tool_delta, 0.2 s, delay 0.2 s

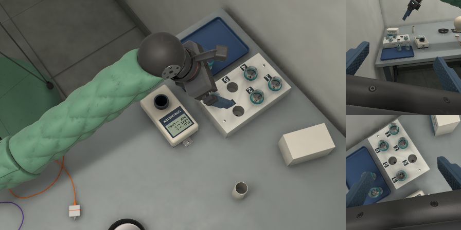R 90 867 442, 58 80 16, 28 -1 -96, 110. L -219 811 967, 54 7 -84, -81 31 -49, 110. Camera 1076, -1 92 38, 100 1 0

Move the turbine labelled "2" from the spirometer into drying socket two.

R497500487500500500501 L500500500
